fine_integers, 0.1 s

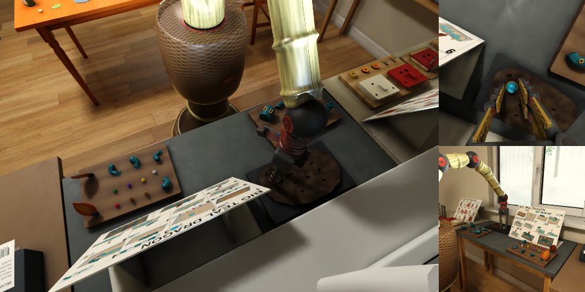R 669 -150 53, 0 -1 -100, -35 94 -1, 34. Camera 806 -441 694, -43 27 -86, 56 83 -2
66872,-15038,5306,-5611,30899,-127,3445

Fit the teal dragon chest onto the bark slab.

66910,-15011,5911,-5611,30900,-129,3448
